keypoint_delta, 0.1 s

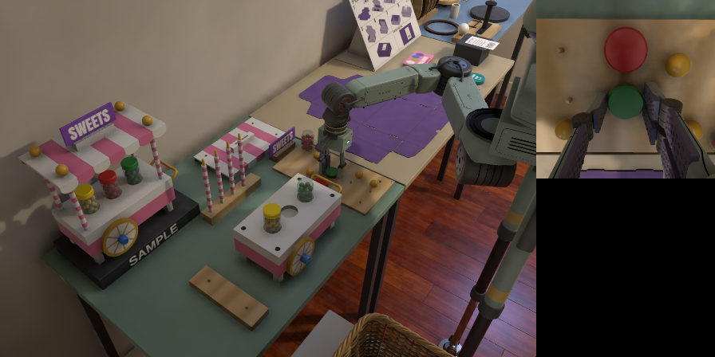R 165 906 1068, 0 100 0, -77 0 63, 41. Base. Camera 936, -2 66 75, 100 3 0

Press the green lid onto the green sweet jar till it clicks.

R500500500469500525530500475 B500500500
